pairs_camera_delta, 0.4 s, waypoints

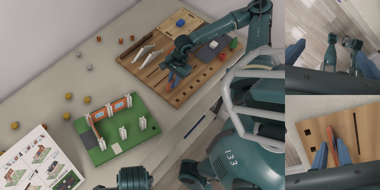R 132 -58 1278, -11 63 76, -72 -59 38, 21. L -20 299 820, 0 54 84, 18 -83 53, 110. Base. Camera 1114, 0 -54 -84

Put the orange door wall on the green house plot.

R: position x=+0 y=+2 z=+3 rotation rx=+0.0 ry=-0.1 rz=+0.1 | L: position x=+0 y=+0 z=+0 | base forward=+0 left=+0 turn_left=+0.0
